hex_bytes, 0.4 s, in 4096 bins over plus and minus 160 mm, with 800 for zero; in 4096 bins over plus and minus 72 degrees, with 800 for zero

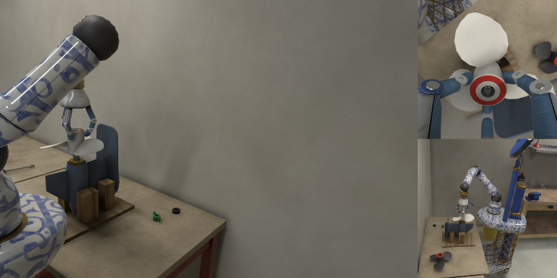R -413 315 987, 1 100 -1, 7 1 100, 49, tips 0 -33 146, 30 17 147, -26 15 146. Base. Camera 635, 3 29 96, 100 -9 0

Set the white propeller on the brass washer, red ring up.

8097FF929800800800C1A800800800800800800800800800800800800
